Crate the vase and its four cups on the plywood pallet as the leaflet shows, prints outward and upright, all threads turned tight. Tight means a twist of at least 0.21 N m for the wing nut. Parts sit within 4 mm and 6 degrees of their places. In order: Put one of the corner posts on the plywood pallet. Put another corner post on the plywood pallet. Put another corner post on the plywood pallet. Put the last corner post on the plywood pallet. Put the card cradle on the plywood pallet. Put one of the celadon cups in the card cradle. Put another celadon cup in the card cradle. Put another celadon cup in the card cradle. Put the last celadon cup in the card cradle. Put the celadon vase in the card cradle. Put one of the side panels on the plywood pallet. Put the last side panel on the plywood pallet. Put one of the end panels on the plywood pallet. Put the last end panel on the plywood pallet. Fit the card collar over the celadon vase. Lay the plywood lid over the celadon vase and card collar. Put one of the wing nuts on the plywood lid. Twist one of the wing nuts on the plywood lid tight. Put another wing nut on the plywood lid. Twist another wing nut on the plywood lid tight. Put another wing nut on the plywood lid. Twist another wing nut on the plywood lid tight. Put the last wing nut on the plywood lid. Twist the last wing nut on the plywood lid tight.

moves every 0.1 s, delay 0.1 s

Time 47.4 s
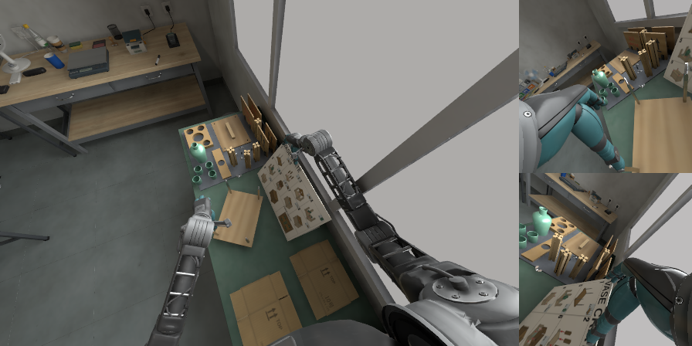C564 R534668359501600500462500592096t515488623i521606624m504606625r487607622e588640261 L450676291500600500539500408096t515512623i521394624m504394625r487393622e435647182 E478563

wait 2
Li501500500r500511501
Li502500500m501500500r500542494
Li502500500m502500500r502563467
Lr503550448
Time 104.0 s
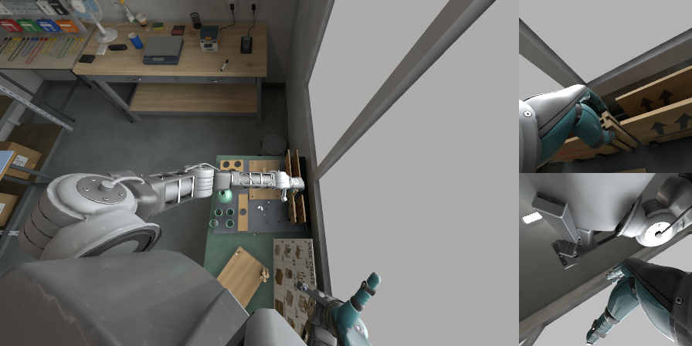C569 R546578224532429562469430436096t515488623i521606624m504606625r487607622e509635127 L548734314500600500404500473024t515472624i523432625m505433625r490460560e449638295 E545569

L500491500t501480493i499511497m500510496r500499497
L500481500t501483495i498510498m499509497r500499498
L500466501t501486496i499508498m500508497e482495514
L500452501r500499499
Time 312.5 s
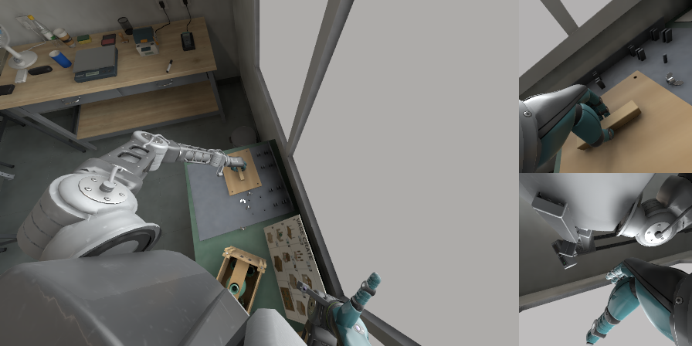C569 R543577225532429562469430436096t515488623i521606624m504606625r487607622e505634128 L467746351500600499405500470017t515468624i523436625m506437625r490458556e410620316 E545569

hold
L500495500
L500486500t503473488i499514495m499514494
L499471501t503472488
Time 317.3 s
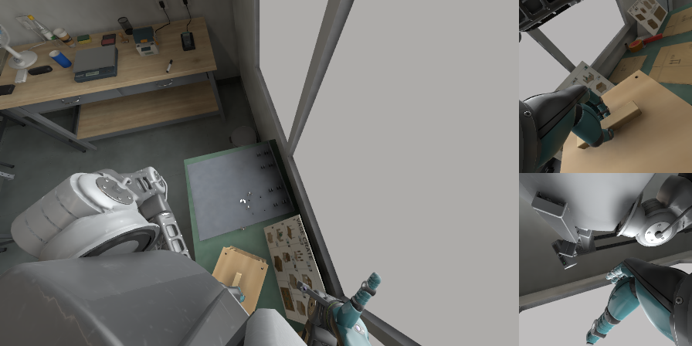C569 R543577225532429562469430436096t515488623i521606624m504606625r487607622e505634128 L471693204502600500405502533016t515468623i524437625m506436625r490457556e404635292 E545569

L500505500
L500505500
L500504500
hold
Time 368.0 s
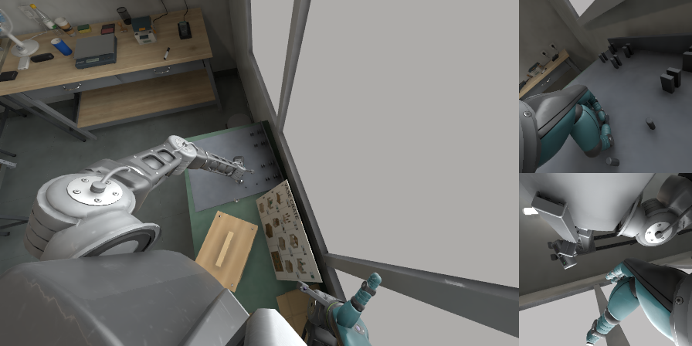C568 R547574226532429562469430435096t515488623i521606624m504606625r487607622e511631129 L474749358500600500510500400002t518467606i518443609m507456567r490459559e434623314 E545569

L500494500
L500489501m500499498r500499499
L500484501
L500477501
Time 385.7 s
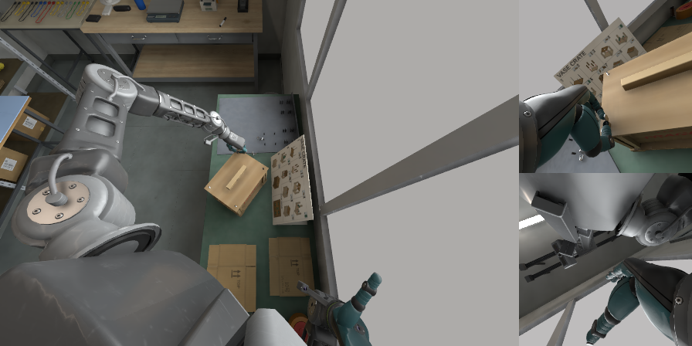C568 R548579224532429562469430436096t515488623i521606624m504606625r487607622e511636127 L474704356498600502410497544006t518468607i518438608m507456574r490460566e415586333 E545569

L501500500500564500500
L501500499500564500500
L501499500500550501500
L501499500500526501500
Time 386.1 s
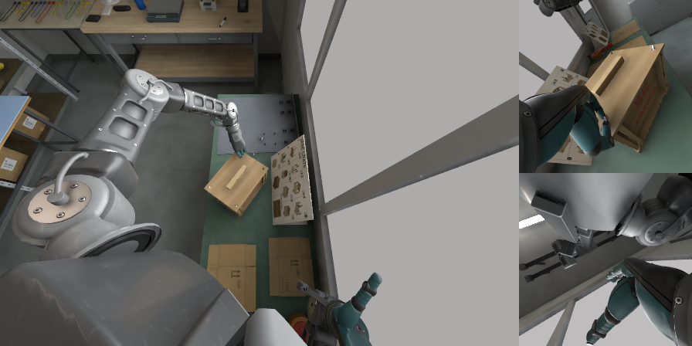C568 R548578224532429562469430435096t515488623i521606624m504606625r487607622e511636127 L474704356500600503476497597006t518467607i518438608m507456574r490460566e432590335 E545569

hold
hold
Li500502499
hold
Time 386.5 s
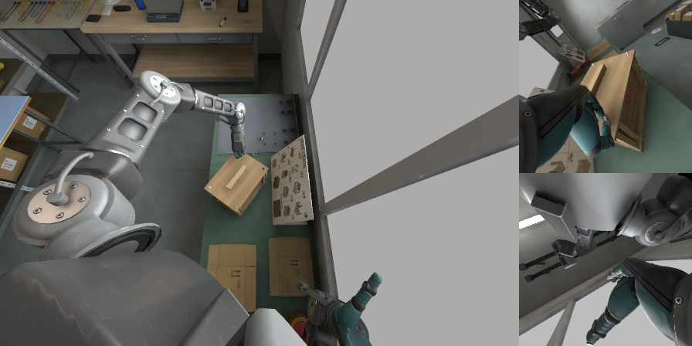C568 R548579224532429562469430436096t515488623i521606624m504606625r487607622e511636127 L474703356500600503489497599006t518467607i518438608m506456574r490460566e434590335 E545569

L500500501500496500500
L500499501500476500500
L500498501500453500500
L499496501499440500500i500500501
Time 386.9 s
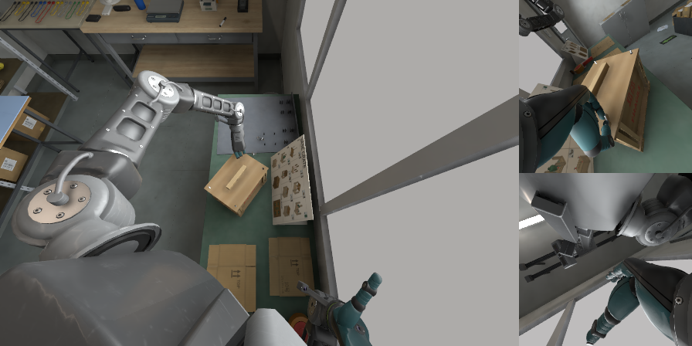C568 R548578224532429562469430436096t515488623i521606624m504606625r487607622e511636127 L474703356499600504467496594005t517467607i518439607m507456574r490460566e427589335 E545569

L499495501499437500500
L499494500499437500500t500501500i500499500
L499493500500437500500e459480490
L499494500500437500500e470480492
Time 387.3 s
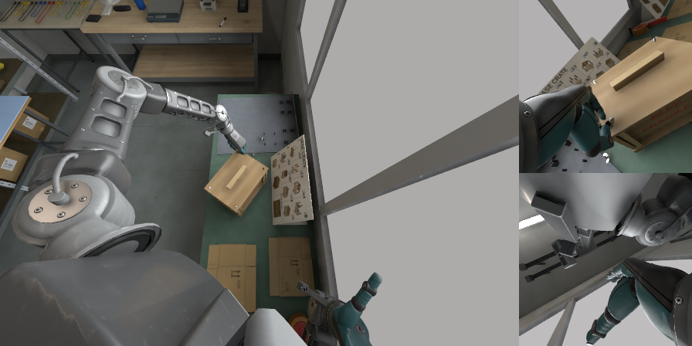C568 R548579224532429562469430436096t515488623i521606624m504606625r487607622e511636127 L474701357496600501406496535005t517467606i518439608m506456574r490460566e408583331 E545569

L500496500500437499500
L500498499500439499500
L500498499500439499500e502492502
L499499499500439500500e496509497
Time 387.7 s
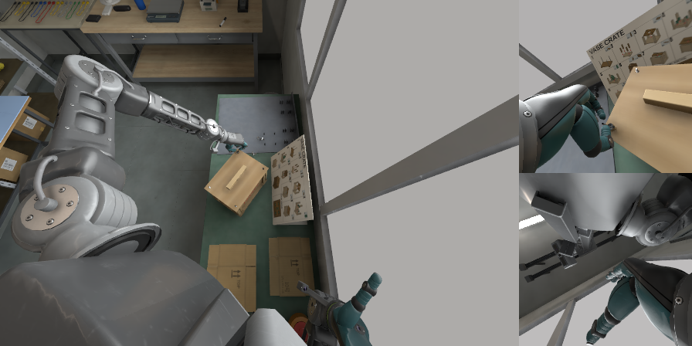C568 R548579224532429562469430436096t515488623i521606624m504606625r487607622e511636127 L474700357498600498414497450006t517468606i518438608m506456574r490460566e406576331 E545569

L495503497499438502500e496523495
L496502498499438502500e510524500
L499501498499438501500e525520506
L501501498500438501500
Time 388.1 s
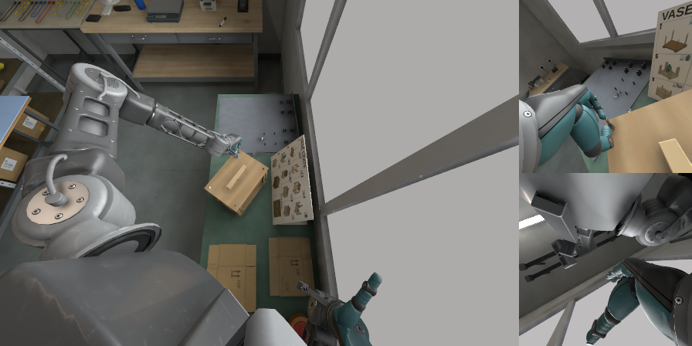C568 R548578224532429562469430436096t515488623i521606624m504606625r487607622e511636127 L473700357500600496484496401006t517468606i518438608m506456574r490460566e408584331 E545569

L501503498500440501500
L501508497499459501500
L500512498499485501500
L500510500500519501500e498498500
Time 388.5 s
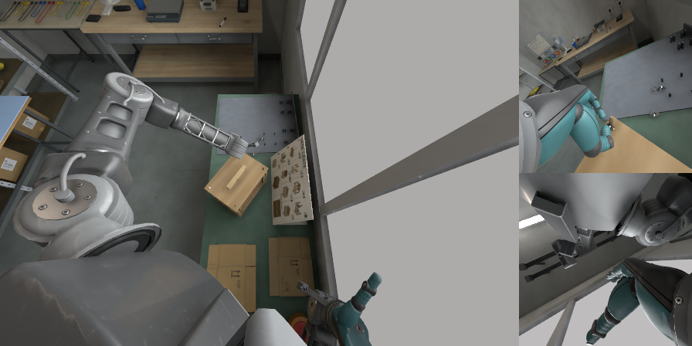C568 R548579224532429562469430436096t515488623i521606624m504606625r487607622e511636127 L473702356503600497551496414006t517468606i518438608m506456574r490460566e418591333 E545569

L501505502501546500500e481488498
L500501502501560499500e469483495
L500500500500563499500
L500499500500564500500t500499500
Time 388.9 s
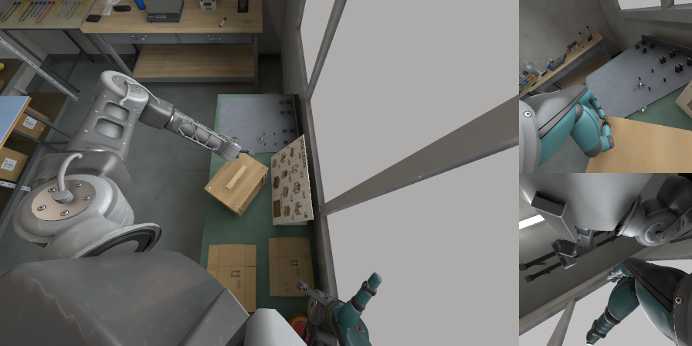C568 R548579224532429562469430436096t515488623i521606624m504606625r487607622e511636127 L474704356500600496491496401006t518468607i518438608m506456574r490460566e409586331 E545569

L500499501501564499500
L501500501501564499500i500501500
L501499501501564499500
L501499501500564499500
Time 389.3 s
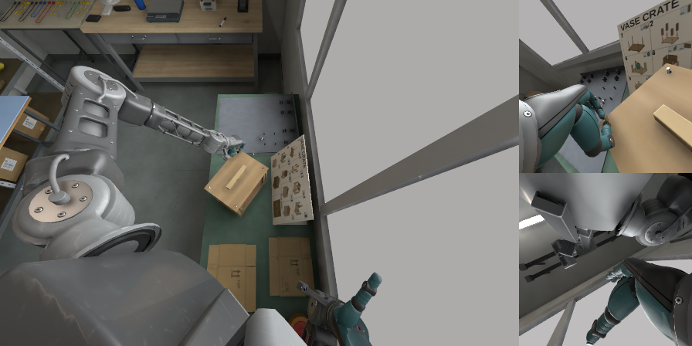C568 R548579224532429562469430436096t515488623i521606624m504606625r487607622e511636127 L474704356497600498417496445006t518468607i518438608m506456574r490460566e404582330 E545569

L501499500500564499500i500501500e516505506
L501499500500564499500
L499501500500564500500t498499499
L501500500500564500500t498499499
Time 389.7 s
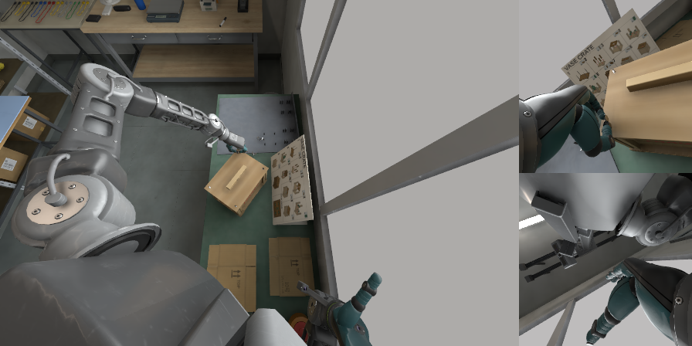C568 R548579224532429562469430436096t515488623i521606624m504606625r487607622e511636127 L474704356497600501405497531006t518468607i518438608m506456574r490460566e413585333 E545569

L501500500500563500500
L501500499500563500500
L501499499500558500500
L500499500500519501500
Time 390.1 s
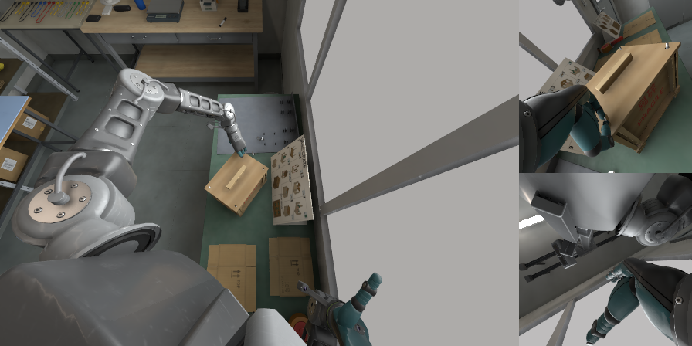C568 R548578224532429562469430436096t515488623i521606624m504606625r487607622e511636127 L474704356500600503464497593005t517467606i518438608m506456574r490460566e430590335 E545569

L500498501500473501500i500501499
L498496501499445501500t499500500
L500494501499438500500
L500493501499437500500t501501500
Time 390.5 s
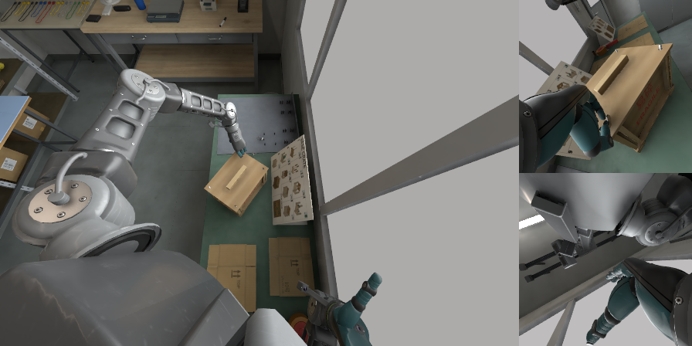C568 R548579224532429562469430436096t515488623i521606624m504606625r487607622e511636127 L474703356498600503441496581005t517467606i518439607m506456574r490460566e422588334 E545569

L499493501500437500500i500499500
L499494500500438500500
L500496499500439499500
L501497499500440499500e500480503
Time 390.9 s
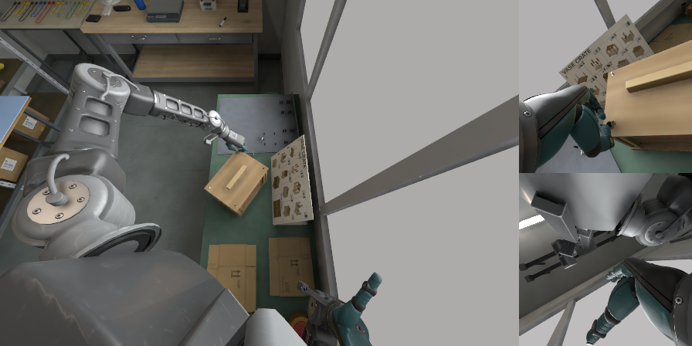C568 R548579224532429562469430436096t515488623i521606624m504606625r487607622e511636127 L473701357495600500400495505006t517468606i518438607m506456574r490460566e405581330 E545569

L501498500500440499500
L498500500500440501500e500507499
L497501499500439501500e496521495
L496502498499438502500
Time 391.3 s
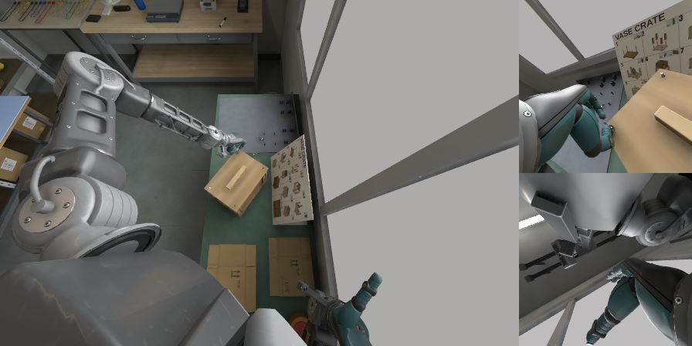C568 R548578224532429562469430435096t515488623i521606624m504606625r487607622e511636127 L474700357499600497440497420006t518468606i518438607m506456574r490460566e404580330 E545569

L499501498499437501500
L502500498500437501500
L501502498500438501500
L502506498500456501500
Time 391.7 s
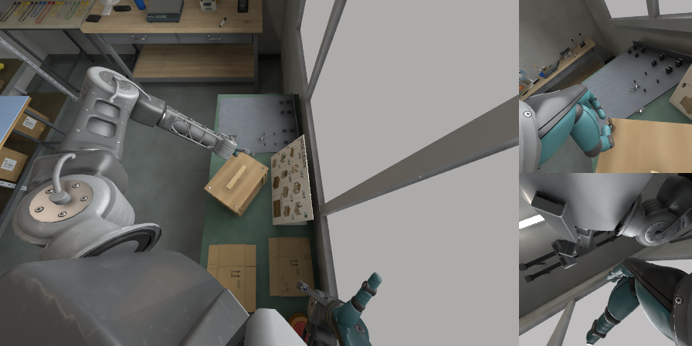C568 R548579224532429562469430435096t515488623i521606624m504606625r487607622e511636127 L473700356502600496525496403006t518468606i518438607m506456574r490460566e415588333 E545569

L501511498500480501500
L500511500500513501500e501501500
L501506501500541500500e483491498
L500501502500558499500e471483496
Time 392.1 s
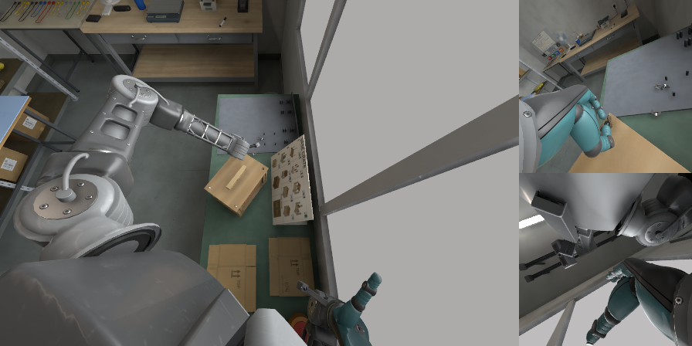C568 R548579224532429562469430436096t515488623i521606624m504606625r487607622e511636127 L473703356502600497544496410006t518468606i518438607m506456574r490460566e418591333 E545569

L500500501500563499500
L501500501500564499500e467488490
L501500500501564499500
L501499500501564499500i500501501
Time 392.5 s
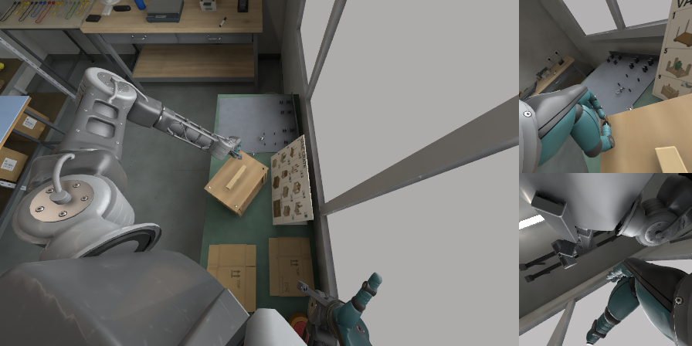C568 R548578224532429562469430436096t515488623i521606624m504606625r487607622e511636127 L474704356498600496452496412006t518468606i518438607m506456574r490460566e404584329 E545569

L501499501501564499500t499499501
L501499501500564499500
L501499500500564499500e517501507
L501499500500564499500t498499500
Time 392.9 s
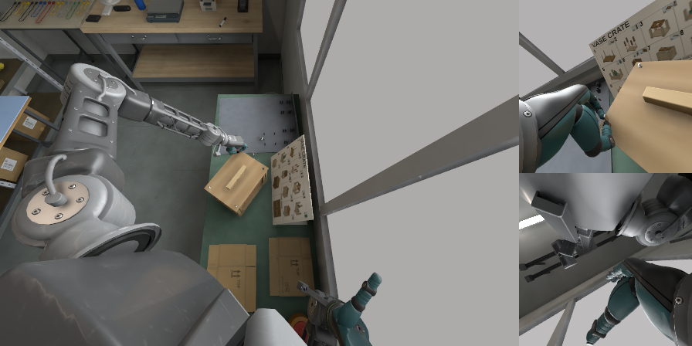C568 R548579224532429562469430436096t515488623i521606624m504606625r487607622e511636127 L474704356497600500402497482006t518468607i518438609m506456574r490460566e407582331 E545569

L499501500500563500500i500501499
L501500500500564500500i500501499
L501500500500564500500t499500499
L501500500500564500500t499500499
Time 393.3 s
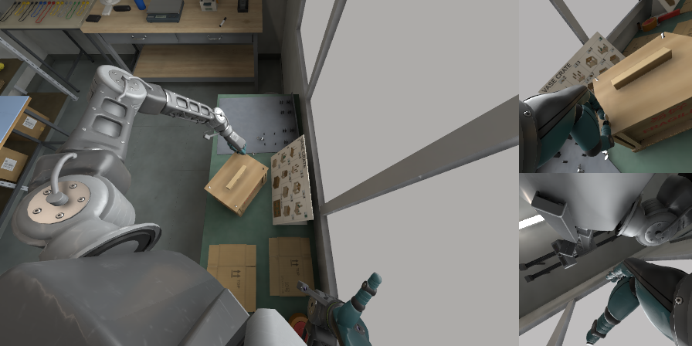C568 R548579224532429562469430436096t515488623i521606624m504606625r487607622e511636127 L474704356498600503425497566005t517467607i518438608m506456574r490460566e421587334 E545569

L501500499500563500500e544513502
L501499500500546501500
L500499500500522501500t499500500
Li500501499
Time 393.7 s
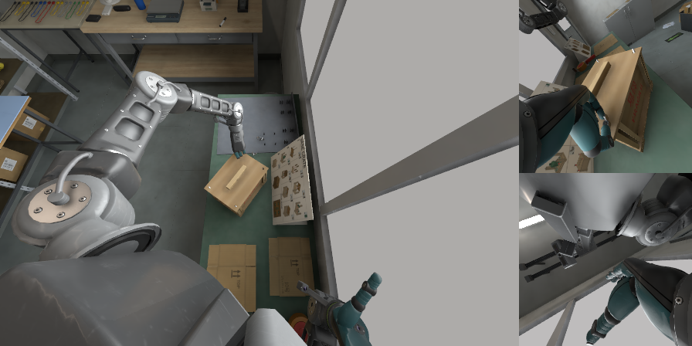C568 R548579224532429562469430436096t515488623i521606624m504606625r487607622e511636127 L474704356500600503488497599006t517467606i518438608m506456574r490460566e433591335 E545569

L500500500
L501500500500499500500
L501499500500482500500i500502499
L500498501499458500500
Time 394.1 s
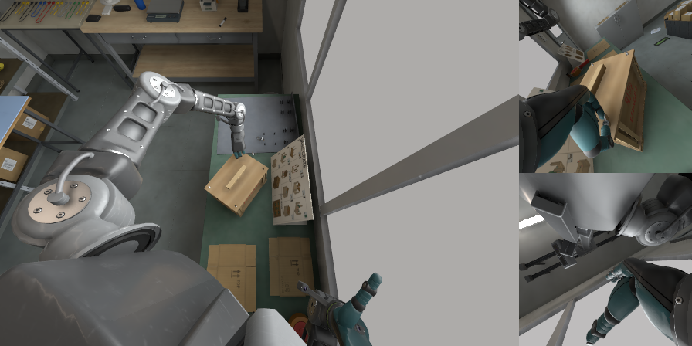C568 R548578224532429562469430436096t515488623i521606624m504606625r487607622e511636127 L474704356500600504487496599006t517468606i518438607m506456574r490460566e432591335 E545569

L499497502499443500500t500500499i500501500
L499495501499438500500t501500500i500499501
L500493501500437500500
L499493501500437500500
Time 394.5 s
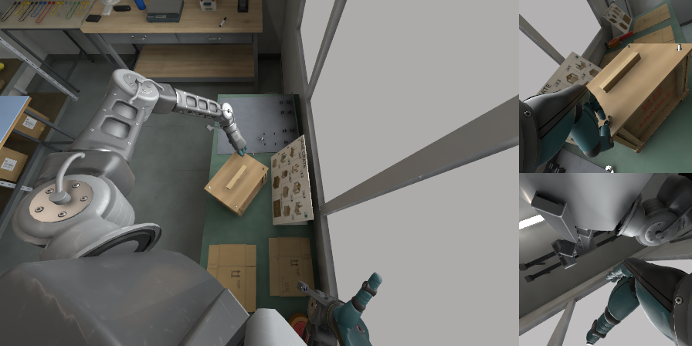C568 R548578224532429562469430436096t515488623i521606624m504606625r487607622e511636127 L474702356497600502420496560005t517468606i518439608m506456574r490460566e413586333 E545569

L499494500500440500500
L499496499500445499500
L500497499500448499500
L501498500500446499500e510481507
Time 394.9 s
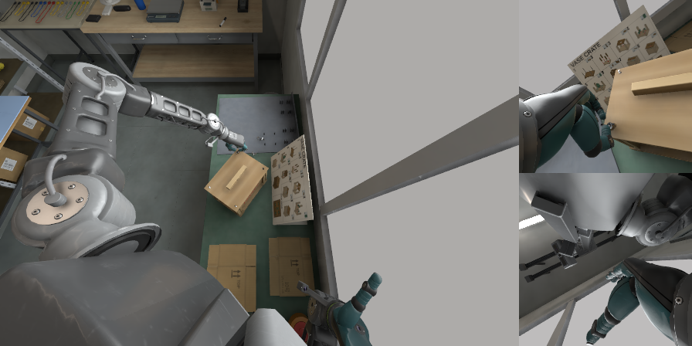C568 R548579224532429562469430436096t515488623i521606624m504606625r487607622e511636127 L474700357496600499402496482005t517467606i518438608m506456574r490460566e404579330 E545569

L501498501500442500500e507493504
L497501499499439501500e499512498
L496502497499438501500e497525495
L497501498499438501500e509526499
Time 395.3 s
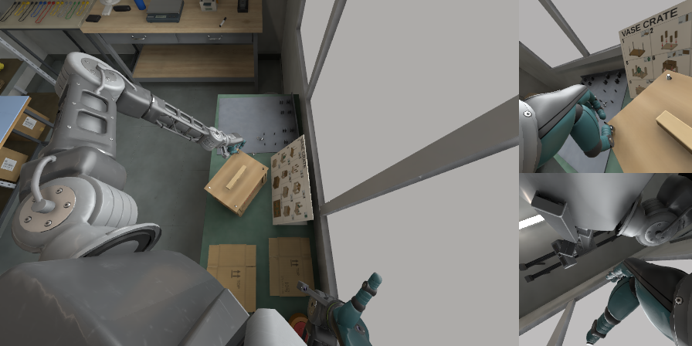C568 R548578224532429562469430436096t515488623i521606624m504606625r487607622e511636127 L474700357499600497447497415005t517467606i518438608m506456574r490460566e405581331 E545569

L498501499499438502500
L501501499500438501500
L502503498500443501500e536518507
L501509498500464501500
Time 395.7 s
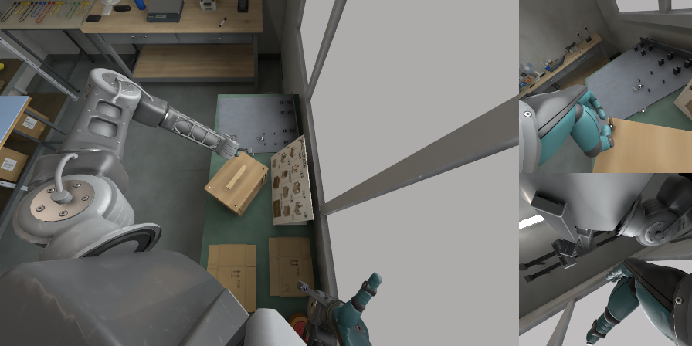C568 R548579224532429562469430435096t515488623i521606624m504606625r487607622e511636127 L473700356502600497532496405005t517467606i518438608m506456574r490460566e416589333 E545569

L501511500500492501500
L500510501500525501500
L500505502500549500500e477488497
L500501502500561499500e467483494
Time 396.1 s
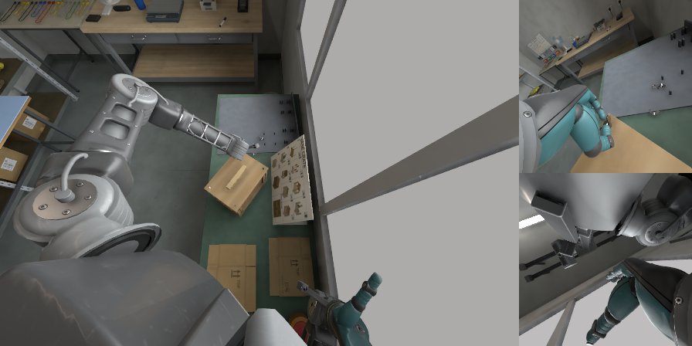C568 R548578224532429562469430436096t515488623i521606624m504606625r487607622e511636127 L473704356501600497538496408005t517467606i518438608m506456574r490460566e418590333 E545569

L501499501500564499500
L501499501501564499500
L501499501501564499500
L501499501500564499500i500501499
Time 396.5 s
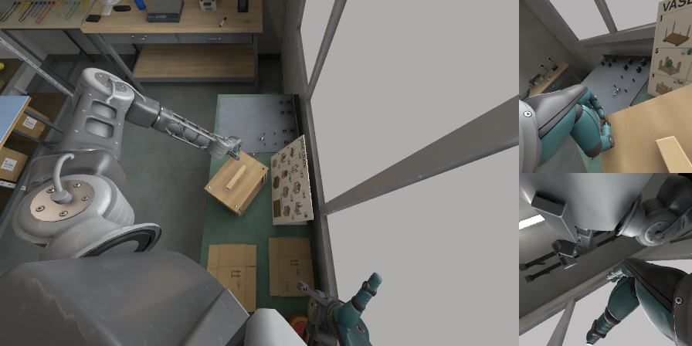C568 R548579224532429562469430436096t515488623i521606624m504606625r487607622e511636127 L474704356498600497454496411006t518468607i518438608m506456574r490460566e406584330 E545569

L501499501500564498500t499500500
L502499501500564498500
L501499500501564499500e519505507
L501499500501564500500
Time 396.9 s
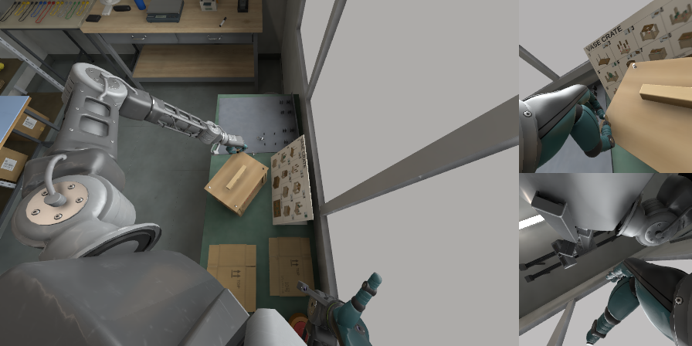C568 R548579224532429562469430436096t515488623i521606624m504606625r487607622e511636127 L474704356497600500400497491006t518468607i518438608m506456574r490460566e408582332 E545569

L499500500500563500500
L501499500499564500500t499499499i500501500
L501500500500564500500
L501500500500564500500t498499499
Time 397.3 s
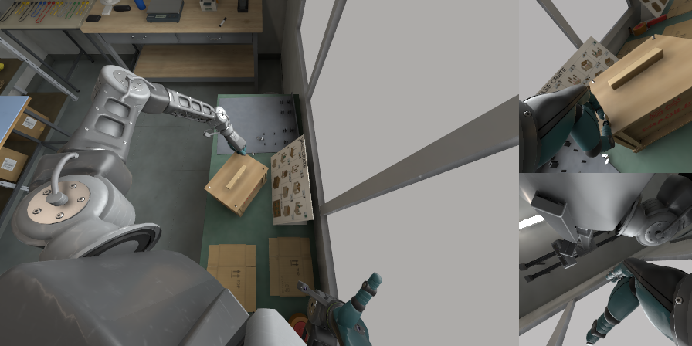C568 R548579224532429562469430436096t515488623i521606624m504606625r487607622e511636127 L474704356498600503431497572006t518468607i518438608m506456574r490460566e423588335 E545569

L500499500500552500500
L500498500500509501500
L500498501500465501500e477491500
L499496502499442501500
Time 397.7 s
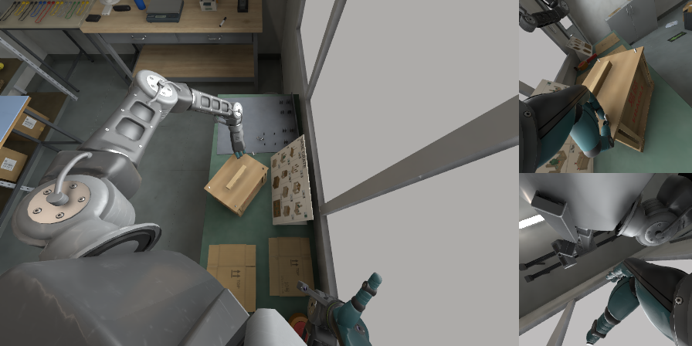C568 R548578224532429562469430436096t515488623i521606624m504606625r487607622e511636127 L474704356499600504465496593005t516468606i518438608m506456574r490460566e427588335 E545569

L500494501499438500500t501500500
L500493501499437500500
L499493501500437500500
L500494501500437499500
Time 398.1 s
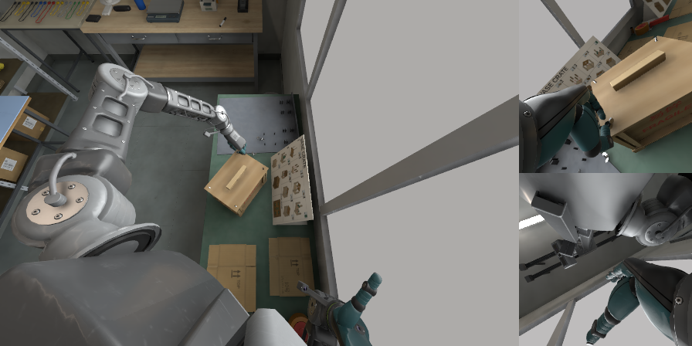C568 R548579224532429562469430436096t515488623i521606624m504606625r487607622e511636127 L474702357496600501406496533005t517467606i518439608m506456574r490460566e409582332 E545569

L500495499500437499500
L500497499500437499500e490491497
L501498500500437500500e491505495
L497501498499437501500
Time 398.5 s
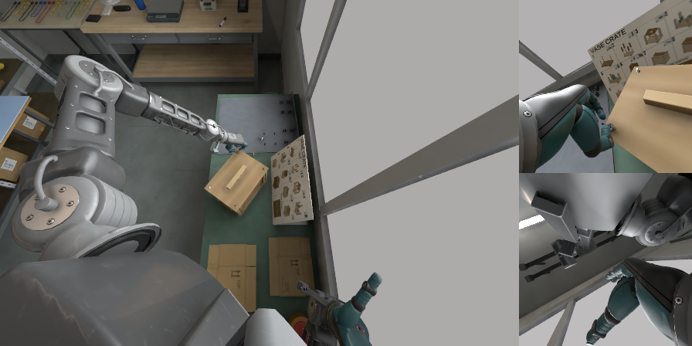C568 R548579224532429562469430436096t515488623i521606624m504606625r487607622e511636127 L474700357498600498410498456005t517467606i518439608m506456574r490460566e404578331 E545569

L496501498499437501500
L499500499500438501500
L500500499500438501500
L501501498500437501500
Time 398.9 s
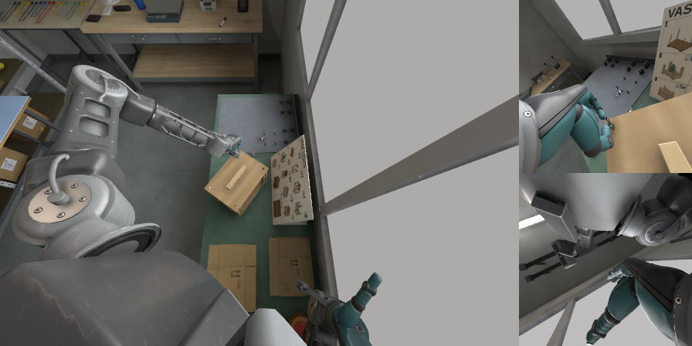C568 R548579224532429562469430435096t515488623i521606624m504606625r487607622e511636127 L473700356501600496488496401005t517467606i518439608m506456574r490460566e409585331 E545569

L501503498500443502500
L502508498500464501500
L501512499500492501500
L500510501500525500500e494495500
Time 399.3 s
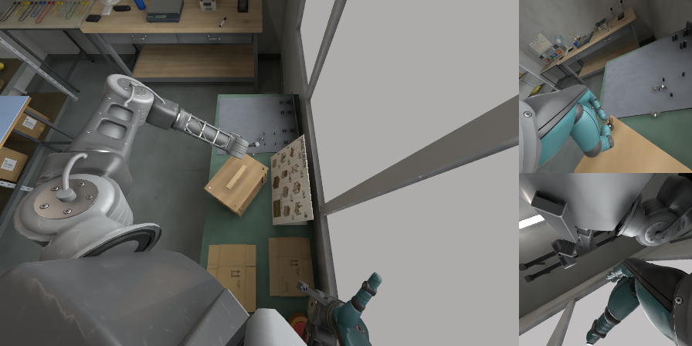C568 R548579224532429562469430435096t515488623i521606624m504606625r487607622e511636127 L473702356503600497551496414005t517467606i518439608m506456574r490460566e418592332 E545569

L501504502500549500500e479486498
L500500502501561500500e469482495
L500500501501564499500
L501500500500564499500
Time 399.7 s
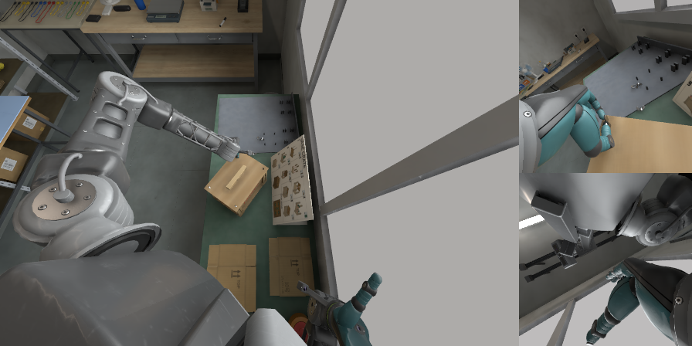C568 R548578224532429562469430436096t515488623i521606624m504606625r487607622e511636127 L474704356499600497486496401006t518468606i518438608m506456574r490460566e408586331 E545569

L500499501500563499500t500500501
L501499501500564499500
L501499501501564499500
L502499501501564498500t499500500
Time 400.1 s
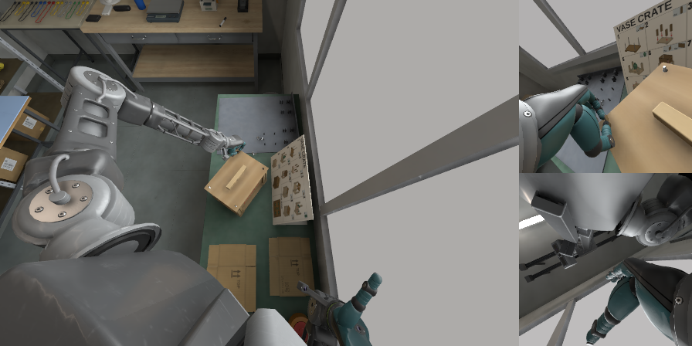C568 R548578224532429562469430436096t515488623i521606624m504606625r487607622e511636127 L474704356497600497420496440006t518468607i518438608m506456574r490460566e403583329 E545569

L502499500500564499500e518506506
L501499500500564500500
L499500500500563501500t498499499
L500500500500563500500t498499499
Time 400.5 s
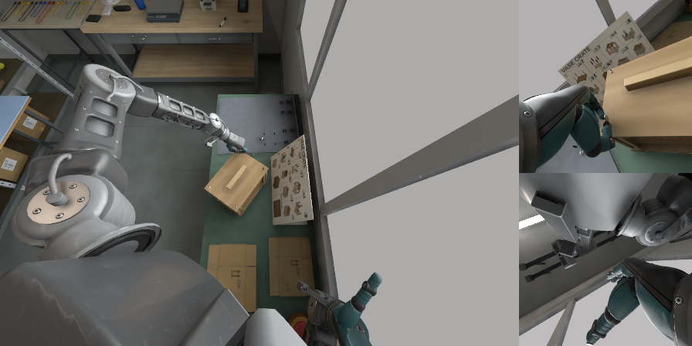C568 R548579224532429562469430436096t515488623i521606624m504606625r487607622e511636127 L474704356497600502407497536006t518468607i518438608m506456574r490460566e414585333 E545569

L501500500500563500500
L501500499500564500500
L501500500500558500500t499499500
L501500500500536501500
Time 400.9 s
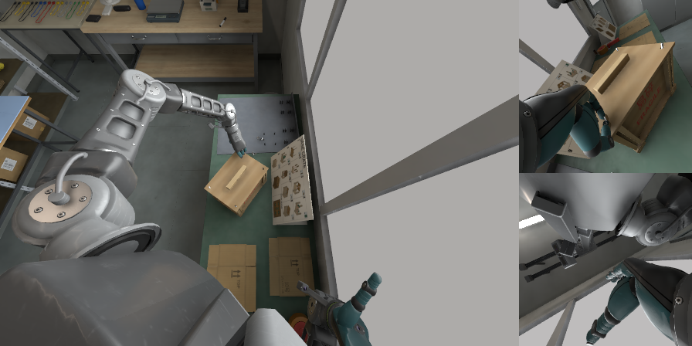C568 R548579224532429562469430436096t515488623i521606624m504606625r487607622e511636127 L474704356499600504458496591006t517468606i518438608m506456574r490460566e427590335 E545569

L500500500500514501500
L500499500
hold
hold
